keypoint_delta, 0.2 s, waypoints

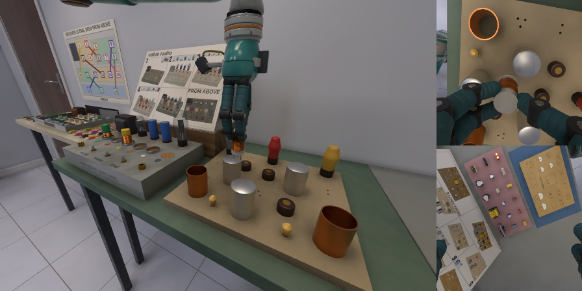R 383 -99 -241, 0 100 1, -66 -1 75, 126, tips 0 -75 146, 12 74 147, -12 74 147. L 41 95 300, 1 100 0, 38 0 92, 13, tips 0 14 143, 12 -16 145, -12 -16 145. Base. Head 49 23. Camera 234, 0 39 92, 100 0 0

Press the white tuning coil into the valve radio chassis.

R500500500500500500500501500 L461500521485500487511500509t500474486i500523490m500522490
